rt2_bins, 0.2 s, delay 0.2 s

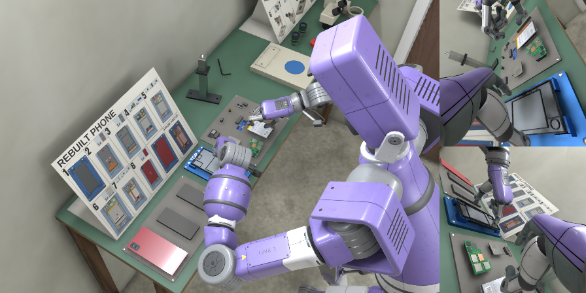R 468 -151 65, 47 18 -87, 59 66 46, 25, tips 16 19 107, 16 75 107, 6 43 74, -10 40 66. L 509 22 40, 37 14 -92, -38 92 -1, 55, tips 15 1 124, 15 -95 125, 6 -44 74, -10 -40 66. Base. Camera 87 708 1159, 32 -52 -79, -85 -53 0

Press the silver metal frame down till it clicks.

0 128 128 128 128 128 128 188 128 128 128 128 128 128 128 128 128 128 128 128 129 128 128 116 147 166 107 128 128 128 128 128 128 128 128 128 128 128 128 128 128 128
